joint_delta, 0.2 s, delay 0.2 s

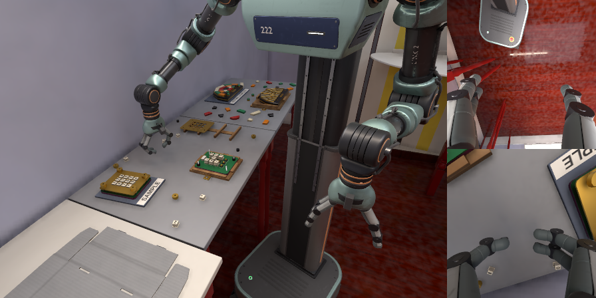R joints -30 53 101 48 -68 14, 282 -477 66, -1 -2 -100, 100 -8 -1, 34, tips 0 -26 129, 12 25 131, -12 25 131. L joints -28 5 128 4 -99 -75, 263 249 115, 0 0 -100, -21 98 0, 126, tips 0 75 145, 12 -74 147, -12 -74 147. Torso joints 924. Base. Camera 747 362 621, -60 -60 -53, -68 73 -6

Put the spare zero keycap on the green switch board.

R681479261545474359501t500500501i500500501m500500500 B500500500
